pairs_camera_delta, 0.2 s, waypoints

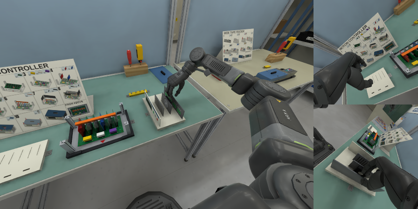R 95 -53 632, -7 72 69, -92 22 -32, 14, tips 15 32 124, 24 61 125, 6 61 126, -10 40 67, -21 39 60. L -480 34 277, -2 71 70, 40 65 -65, 30, tips 15 -15 124, 15 -78 126, 6 -44 74, -10 -40 66, -22 -38 59. Base. Camera 503, 2 -71 -70

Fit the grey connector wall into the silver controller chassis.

R: position x=+2 y=+10 z=+11 rotation rx=+0.0 ry=-0.1 rz=-0.2 grip=-1 thumb thumb_x=+0 thumb_y=+0 thumb_z=-1 middle middle_x=+0 middle_y=+0 middle_z=+0 ring ring_x=+0 ring_y=+0 ring_z=+0 little little_x=+0 little_y=+0 little_z=+0 | L: position x=+0 y=+0 z=+0 grip=-1 thumb thumb_x=+0 thumb_y=+1 thumb_z=+0 index index_x=+0 index_y=+0 index_z=+0 middle middle_x=+0 middle_y=+0 middle_z=-1 ring ring_x=+0 ring_y=+0 ring_z=+0 little little_x=+1 little_y=+0 little_z=+0 | base forward=+0 left=+0 turn_left=+0.0
